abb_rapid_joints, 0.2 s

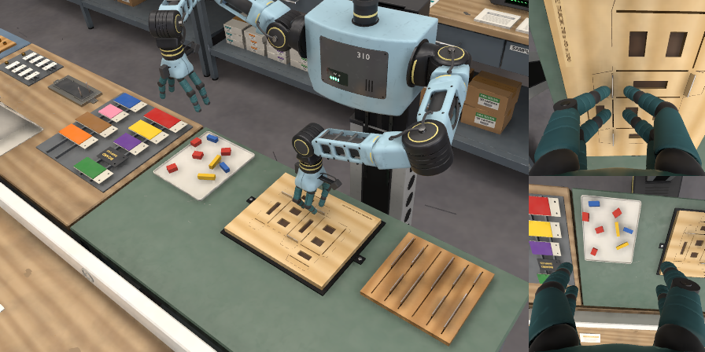R joints 3 114 10 114 -63 92 115, 379 -378 295, 0 0 -100, 0 100 0, 112, tips 19 -66 131, 19 66 131, -19 66 131, -19 -66 131. L joints 88 19 -107 112 -100 74 89, 353 7 52, 2 0 -100, 100 -8 2, 16, tips 19 16 131, 19 -16 131, -19 -16 131, -19 16 131. Torso joints 770. Base. Camera 1202 594 1124, -55 -48 -68, -58 81 -10
T_ROB_R: MoveAbsJ [3.0,113.9,9.8,113.6,-63.0,91.6,115.5], vmax, fine, tool0;
T_ROB_R: g_MoveTo 111.7;
T_ROB_R: Set_thumb [18.6,-65.8,131.2];
T_ROB_R: Set_index [18.6,65.7,131.2];
T_ROB_R: Set_middle [-18.6,65.7,131.2];
T_ROB_R: Set_ring [-18.6,-65.7,131.2];
T_ROB_L: MoveAbsJ [88.2,19.4,-107.4,111.8,-100.1,73.9,89.4], vmax, fine, tool0;
T_ROB_L: g_MoveTo 16.5;
T_ROB_L: Set_thumb [18.8,16.2,131.1];
T_ROB_L: Set_index [18.6,-16.5,130.8];
T_ROB_L: Set_middle [-18.6,-15.8,130.9];
T_ROB_L: Set_ring [-18.6,15.9,131.1];
Set_torso [770.0];
Set_base [0.0,0.0,0.0];

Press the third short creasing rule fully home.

T_ROB_R: MoveAbsJ [3.0,113.9,9.9,113.7,-62.9,91.6,115.5], vmax, fine, tool0;
T_ROB_L: MoveAbsJ [88.1,19.2,-108.0,111.0,-101.9,73.2,89.6], vmax, fine, tool0;
T_ROB_L: g_MoveTo 17.1;
T_ROB_L: Set_thumb [18.8,16.1,131.1];
T_ROB_L: Set_index [18.6,-16.9,130.9];
T_ROB_L: Set_middle [-18.6,-15.3,131.0];
T_ROB_L: Set_ring [-18.6,16.0,131.0];
